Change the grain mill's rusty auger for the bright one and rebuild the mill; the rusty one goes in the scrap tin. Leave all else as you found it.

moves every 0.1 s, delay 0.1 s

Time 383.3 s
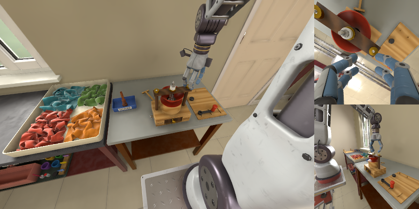C547 R545579360499600500563501578041t519471646i518528647m482529647r482472647e543468279

R540535503500476500500
R539535503501477500500
R538536503501477499500
R537537503500477499500
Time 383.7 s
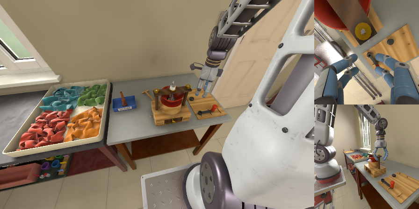C547 R561594361499600500533500594041t519471646i518528647m482529647r482472647e548472290

R534539503500476500500
R531539502500477500500
R525536502500480499500
R519531502500483499500
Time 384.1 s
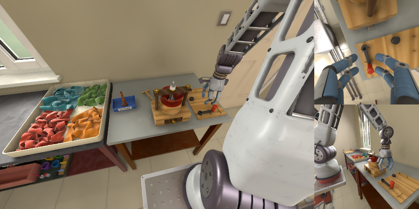C547 R578612363499600500497500600041t519471646i518528647m482529647r482472647e559479305

R512524501501487500500
R507518500501491500500
R503510500500494500500
R501505500
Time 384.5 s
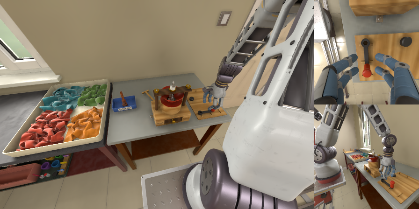C547 R582621363500600500481500598041t519471646i518528647m482529647r482472647e562483310

R500502500
hold
hold
hold
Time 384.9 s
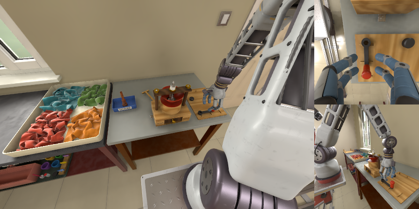C547 R582622363500600500478500598041t519471646i518528647m482529647r482472647e563484311

hold
R500502500t500503500i500496500m500496500r500504500
R500505500t500505500i500495500m500495500r500506500
R500511499i500495500m500495500
R500515499t500505500i500495500m500495500r500506500
R500521499t500505500i500495500m500495500r500506500
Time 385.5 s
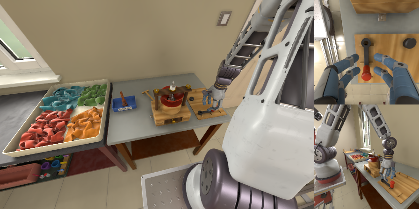C547 R582625363500600500478500598032t519476646i518524647m482524647r482477647e564486314

R500524500t500505500i500495500m500495500r500506500
R500523500t500505500i500495500m500495500r500506500
R500518500t500505500i500495500m500495500r500506500
R500513500t500505500i500495500m500495500r500506500
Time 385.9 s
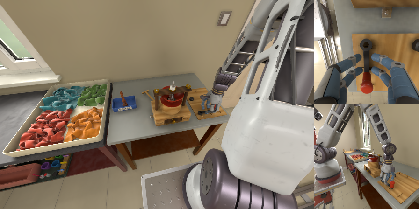C547 R582634363500600500478500598021t519482646i518519647m482519647r482483647e566490319

R500508499t500505500i500495500m500495500r500503500
Rt500505500i500495500m500499500r500500499
R500501500t500503499i500494498m500494498r500508497
Rt500509496i500484493m500484493r500517493
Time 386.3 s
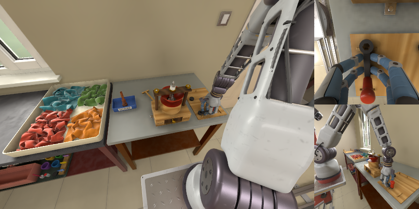C547 R583637363500600500478500598013t519486647i518515647m482516647r482486647e567492321

Rt500515492i500476488m500476488r500525488
Rt500516492i500476488m500475488r500525488
R500496500i500476488
R500491500r500524488
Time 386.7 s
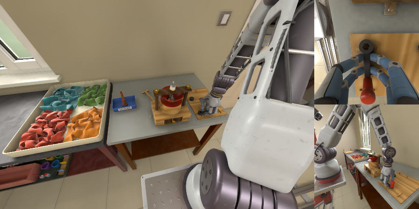C547 R583638363500600500478500598010t519488646i518514646m482514646r482488646e567492321

R500484500
R499477500
R498466500
R497458501
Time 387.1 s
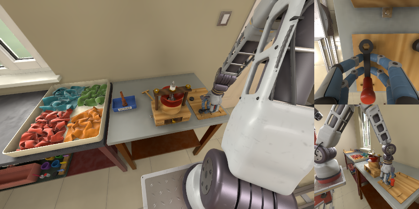C547 R582630363500600500478500598010t519488646i518514646m482514646r482488646e564486315

R494453501
R491451501
R486449501
R482450502500499500500
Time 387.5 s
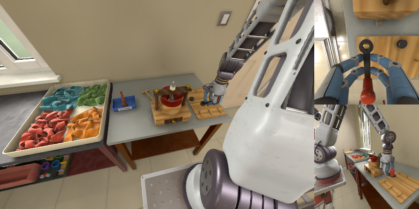C547 R580613363500600500478500598010t519488646i518514646m482514646r482488646e559479305

R476452502
R472456502
R466459502
R462463502
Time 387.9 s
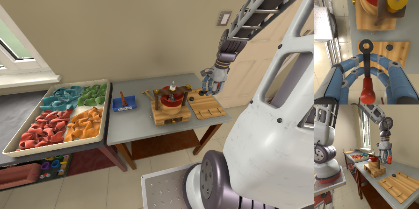C547 R570592363500600500477500597010t519488646i518514646m482514646r482488646e551472291

R458467502500499500500
R456471502
R455474502
R455478502
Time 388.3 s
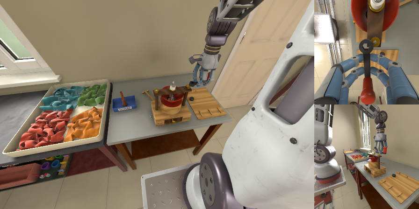C547 R551577364501600500476500597010t519488646i518514646m482514646r482488646e543469281

R459483503
R465490502
R475497501
R484503501500499501500
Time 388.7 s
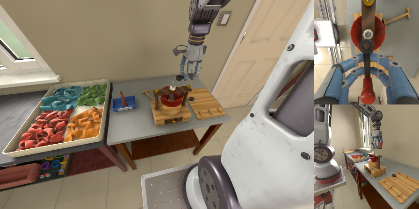C547 R536571365500600500476500597010t519488646i518514646m482514646r482488646e541469280

R492504501
R497503500
hold
hold
